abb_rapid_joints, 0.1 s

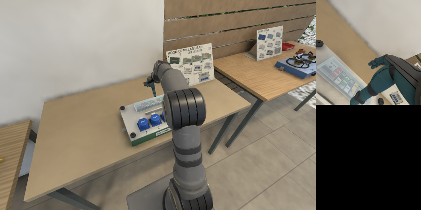R joints 7 21 -11 88 21 37 -27, 579 -102 188, 0 0 -100, 100 -2 0, 81, tips 12 -11 103, 18 89 104, 4 89 105. Torso joints 510. Base. Camera 14 124 665, 64 -30 -70, -43 -90 0
MoveAbsJ [6.8,20.9,-10.6,88.2,21.0,36.9,-27.4], vmax, fine, tool0;
g_MoveTo 80.6;
Set_thumb [12.4,-10.5,103.2];
Set_index [18.0,89.1,104.1];
Set_middle [3.6,89.1,105.5];
Set_torso [510.0];
Set_base [0.0,0.0,0.0];

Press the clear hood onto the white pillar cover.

MoveAbsJ [6.4,11.1,-11.8,95.0,18.7,39.9,-26.7], vmax, fine, tool0;
Set_thumb [12.4,-10.6,103.3];
Set_index [17.9,89.0,104.2];
Set_middle [3.7,89.4,105.4];
